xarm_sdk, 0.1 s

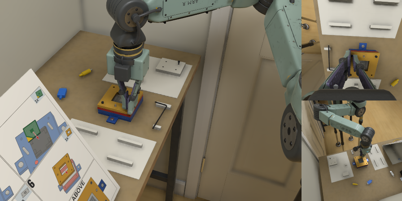R 599 -171 46, 0 0 -100, 98 -19 0, 5. Base. Camera 494 461 594, 6 -76 -64, -99 -10 3
arm.set_servo_cartesian([599.1, -171.5, 45.7, 179.9, 0.1, 79.0])
arm.set_gripper_position(37)
base.move(0.0, 0.0, 0.0)

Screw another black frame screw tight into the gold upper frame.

arm.set_servo_cartesian([596.3, -170.9, 45.7, 179.9, 0.1, 50.0])
arm.set_gripper_position(0)
base.move(0.0, -0.1, 0.0)
